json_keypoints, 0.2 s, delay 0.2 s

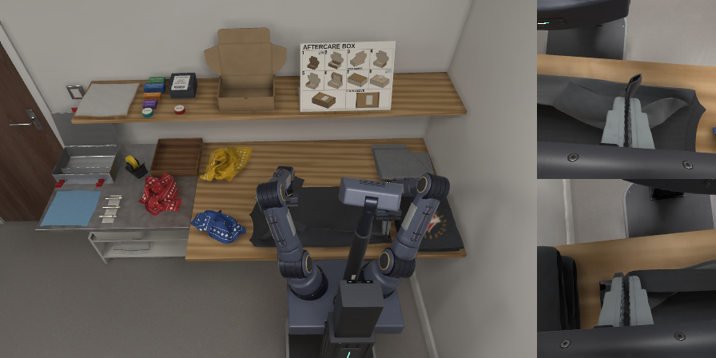R 308 -232 890, -43 1 -90, 1 100 0, 6. L 326 234 974, -43 0 -90, 1 100 0, 4. Base. Camera -720 259 2449, 66 3 -75, 1 -100 -3
{"right": {"points": [359.6, -232.1, 999.0, 308.3, -244.3, 890.4, 308.6, -218.7, 890.4]}, "left": {"points": [377.2, 234.0, 1082.3, 326.0, 246.2, 973.8, 325.7, 222.3, 973.9]}, "base": [0.0, 0.0, 0.000]}

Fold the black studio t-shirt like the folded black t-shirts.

{"right": {"points": [388.7, -232.7, 987.1, 331.1, -245.5, 881.7, 331.4, -218.2, 881.8]}, "left": {"points": [431.8, 234.7, 1058.8, 374.7, 245.2, 953.4, 374.4, 224.8, 953.4]}, "base": [0.2, 0.0, 0.000]}
